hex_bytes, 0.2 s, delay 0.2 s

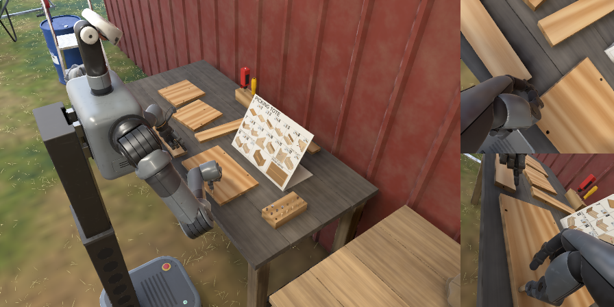R -98 1203 1176, 1 100 3, 9 -3 100, 7, tips 17 30 124, 25 63 125, 6 44 74, -13 41 67. L -250 1166 1386, 62 54 -57, 11 -78 -62, 0, tips 35 -78 94, 29 -109 121, 6 -41 65, -13 -37 60. Base. Camera 2048, -1 66 76, 100 1 0

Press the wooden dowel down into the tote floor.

80B7FE86C7F57F47F2EBB800800800800800800800800800800800800800800800800800800FFF800800800800800800800800800800800800800800800
